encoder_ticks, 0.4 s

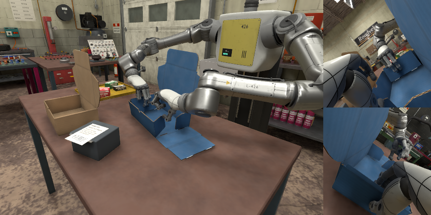R joints 54 54 -59 102 105 -53 -44, 601 -126 53, -3 15 -99, 2 99 15, 17, tips 16 32 133, 27 66 135, 8 66 135, -11 47 60. L joints 43 50 -47 101 120 -33 -57, 629 63 91, 14 -60 -79, -17 77 -62, 28, tips 15 -20 122, 17 -81 123, 7 -47 80, -11 -43 71. Torso joints 701. Base. Camera 989 639 383, -50 -78 -38, -84 54 1
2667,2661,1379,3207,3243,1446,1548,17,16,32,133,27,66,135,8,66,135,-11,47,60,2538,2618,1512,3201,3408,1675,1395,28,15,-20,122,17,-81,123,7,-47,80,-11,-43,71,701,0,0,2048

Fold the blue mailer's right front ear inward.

2668,2660,1380,3204,3246,1443,1546,3,8,68,118,24,51,129,6,51,128,-11,47,61,2506,2671,1542,3226,3487,1702,1522,28,15,-20,122,17,-81,123,6,-47,80,-11,-43,72,701,0,0,2048
